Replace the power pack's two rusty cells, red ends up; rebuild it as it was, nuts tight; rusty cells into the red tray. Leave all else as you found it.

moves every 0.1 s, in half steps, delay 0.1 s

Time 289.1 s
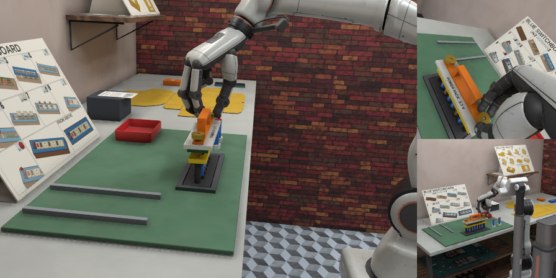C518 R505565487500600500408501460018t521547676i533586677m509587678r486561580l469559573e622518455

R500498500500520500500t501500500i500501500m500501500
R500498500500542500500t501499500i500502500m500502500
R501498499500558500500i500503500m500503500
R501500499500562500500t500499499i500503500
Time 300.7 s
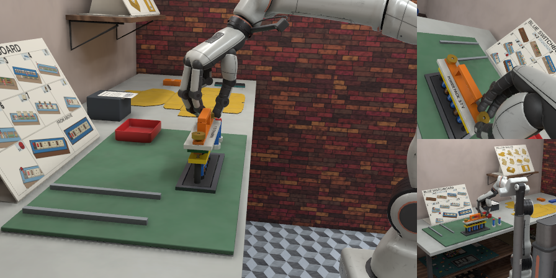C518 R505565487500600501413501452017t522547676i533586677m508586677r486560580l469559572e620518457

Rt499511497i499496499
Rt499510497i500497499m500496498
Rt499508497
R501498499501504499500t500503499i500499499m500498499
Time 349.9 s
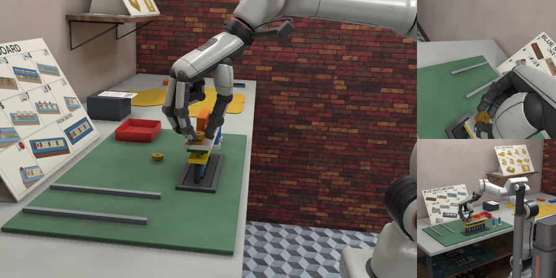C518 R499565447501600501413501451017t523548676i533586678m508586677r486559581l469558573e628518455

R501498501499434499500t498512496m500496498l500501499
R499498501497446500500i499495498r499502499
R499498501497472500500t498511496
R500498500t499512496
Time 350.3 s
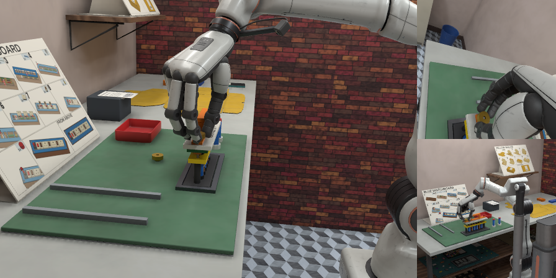C518 R499565447500600501432501427017t522548676i534586677m508586677r485561580l469559572e618518456

Rt499515496i499493498m500494498
Rt499518494i499491497m500493497
Rt500510497i499495498m500496498
R501498499500506500500t500501500i499500500m500499500
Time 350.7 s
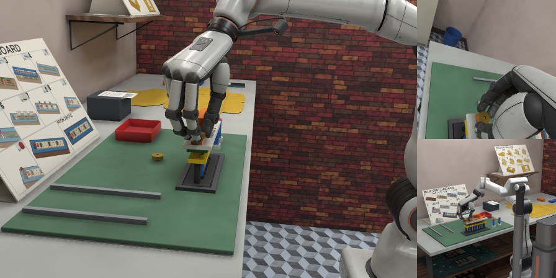C518 R499565447500600501432501427017t522548676i534585677m508586677r485561580l469559572e618518456

R501498499500520500500t500499500i500501500m500501500
R500498500500544500500t500499500i500502500m500502500
R501498501500560500500t500499500i500502500m500502500
R503496500500564500500
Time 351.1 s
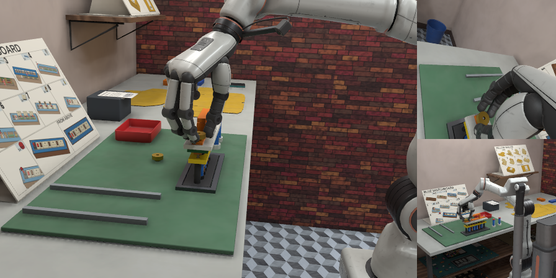C518 R499565447502600500411502455023t521544676i534588677m508589677r485561580l469559572e625518455

R501496499500562503500t501500499
R501496499501560501500
R503498500501560501500
R501500501501562501500i500501500m500501500r500499502l500499502
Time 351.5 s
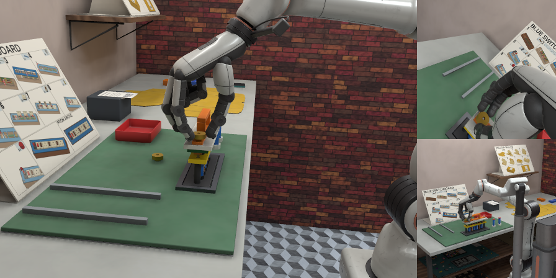C518 R499565446502600499400501494023t522544675i534588677m508589677r485561580l469559572e633518455

R500498500501562501500t500499501i500502500m500502500r501498506
R500498500503564500500r501498506l500499502
R500500500501570499500r500499503l500500502
R500500500501572499500t500499500r499499503l500501504
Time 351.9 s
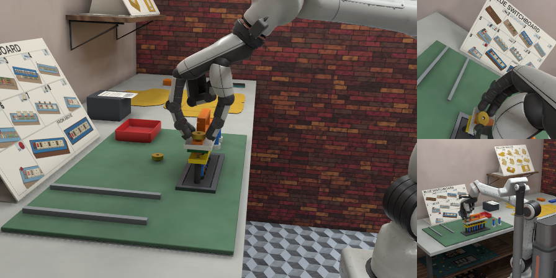C518 R499565446500600498413501550026t522543676i534590677m508591677r486558586l468558575e631518457

R499498501503548500500i500501501m501501501r499501504l502498507
R499500501504520499500r500501505l501498504
R501500501t499499500r500500503l501499503
Rr500500503l500500502
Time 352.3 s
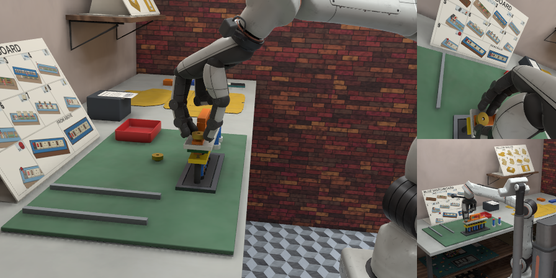C518 R499565446500600500422500563028t522542676i534591678m509592678r486559590l469557581e626518456

Rt500500501i500497500m500498500r500498503l501499504
R501500501499498499500t500503501i500495500m500495500r500499503
R503502500499496499500m500495500
R503502500500494500500t500502499m500499499
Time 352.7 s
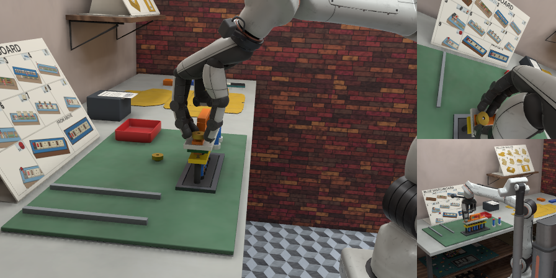C518 R499565446501600500421501562022t521544677i534587678m509588678r486557594l470556585e626518456

R501500501500490500500t501508497i499495498m500496498r500500498l500500498
R501500501500466500500t501511497i499494498m499495498r500500496l501500496
R501500501500438500500r500500496l501501496
R503498500499430501500t501515496i499493498m500493498r500500496l501501496
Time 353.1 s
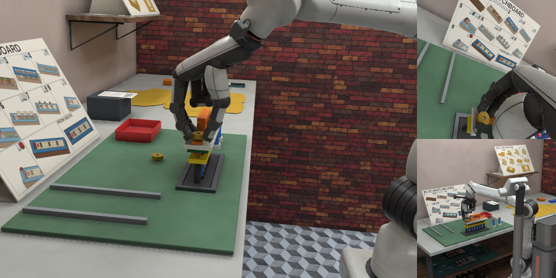C518 R499565446502600501408501539018t522547676i534586678m508587677r486557590l470556581e631518457

R501498501499434501500t501518495i498491497m500492497r500500496l501501496
R501498501499436501500m500491497r500501496
R501498501497438503500t501515496m500492497r500501496l500501497
R501498501497440503500t500513496i499492498m500493497r500501496l500501497
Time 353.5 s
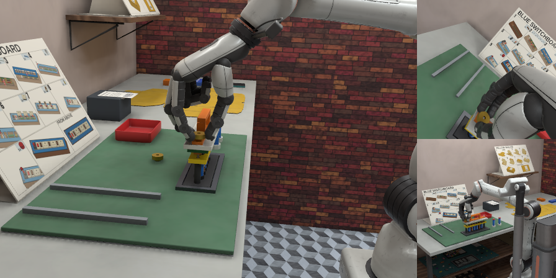C518 R499565446501600501401501485017t522548676i533585678m509587678r486558585l470558576e633518455

R501498501499438501500t500511497i499494499m500494498r500501496l500501497
R500498500499438501500t500509497m500495498r500501496l500501497
R500498500499436499500t500508498i500496499m500496499
R501500501499436499500t500507499i500497499m500497499r499502498l500501498
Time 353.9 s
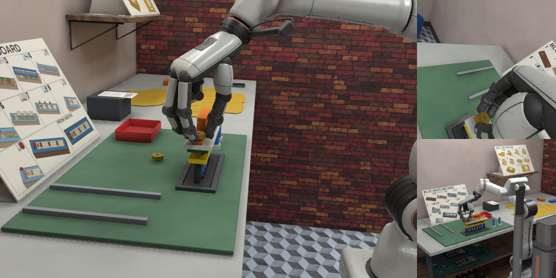C518 R499565446501600501416501445018t521546676i533585678m509587678r486559581l469559573e625518455

R501500501499446499500t500506499i500498499
R500498500499470499500t500505499i499499499m500498499r499502499
Rt500503499m500499499r500501501l501499501
Rt499502499i500499500r500500503l501499503
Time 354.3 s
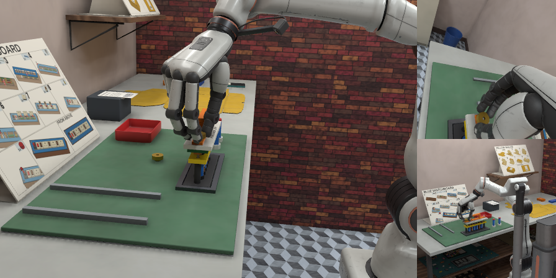C518 R499565446500600501433501426019t522545677i533585678m509587678r486561580l469559572e618518456

R503500500t499504499r500499504l501499504
R503500500500502500500t500502499i500499500m500499500r500499501l500500501
R501500501500506500500t500501500i499500500m500499500r500500498l500501498
R501500501500518500500t500499500i499501499m500501500
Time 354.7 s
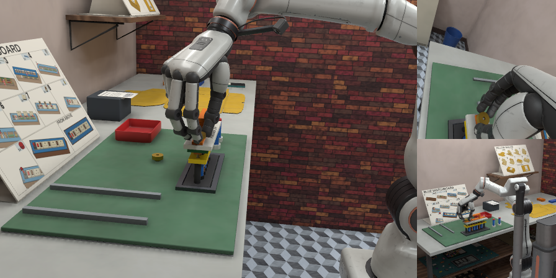C518 R499565446501600500430501429020t521545677i533585678m509587678r486560582l469559574e618518456

R501498501500540500500t500498500i500502500m500502500r500501498
R503498500500558500500t500498500i500503500m500503500
R503496500501566501500t501497500i500503500m500503500
R500496500501564501500i500503500
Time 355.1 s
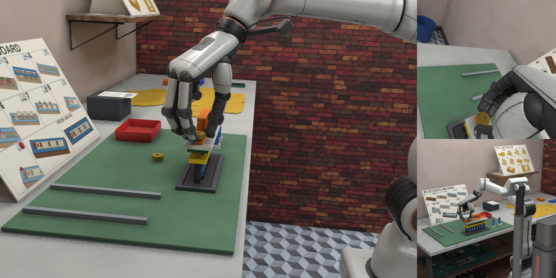C518 R499565446502600500406502465026t521542677i533589678m509590678r486561581l469559573e628518455

R500496500501562501500r500499502l501498503
R501498501501560501500m500501500r500498506l500499504
R503498500501560501500i500501500r500499505l501497507
R500498500501560501500t499500500r500496506l500499504
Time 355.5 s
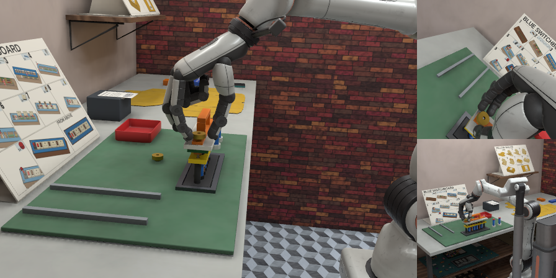C518 R499565446502600499400502506028t522541677i533591678m509591678r486559586l469557577e634518456

R500498500503560500500r500497505
R500500500503568500500r500498504l501500502
R499500501503576500500r500500503l501500502
R499498501501572499500l501500502
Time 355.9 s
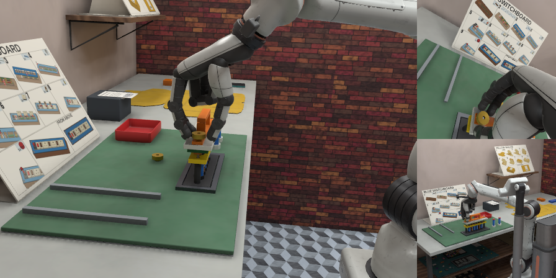C518 R499565446500600499420501560029t521541677i533591678m509592678r486556591l470556581e629518457

R500498500501544499500r500501502l500500503
R500500500r500501502
hold
Rl501499501
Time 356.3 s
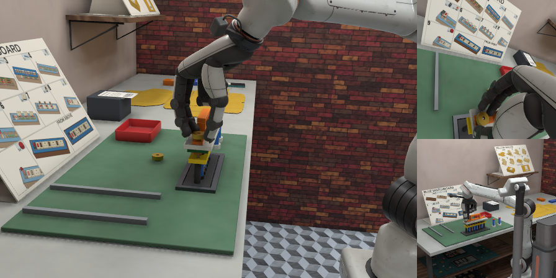C518 R499564446500600500429500570029t521541677i533591678m509592678r486557593l469556584e624518456

hold
Rt500501500
R501500501t500505500i500496500m500495500
R501502501500498500500
R501502501500496500500t500501500i500499500m500499500
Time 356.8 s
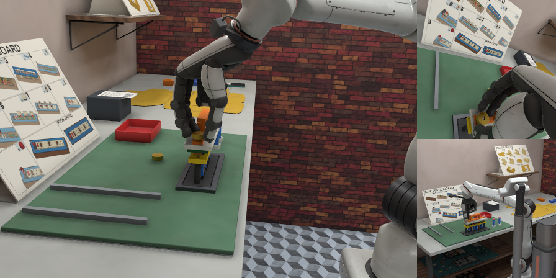C518 R499565446501600500428501569022t521545677i533588678m509588678r486557594l470555584e624518456

R501500501500494500500t501508498i500497499m500497499r500501498l500500499
R501500501500472500500t501514496i499494498m500494497r500500496l500500496
R501500501500440500500t501509498i500496499m500496499r500500496l501501496
R501498501499426501500t500509497m500496498r500500496l501501496
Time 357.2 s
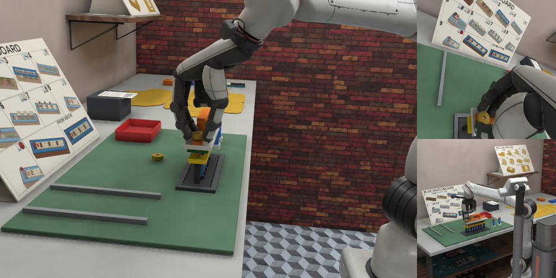C518 R499565446502600500410502544018t522547676i534587677m509587677r486557590l470556581e629518457

R501498501499430501500t500511497i499496499m500495498r500500496l501501496
R501498501499436501500t501513496i499495498r500500496
R501498501499438501500t501515495i499494498m500493497r499501496l500501497
R501498501497436503500t501517495i499493498m500492497r499501496l500501497
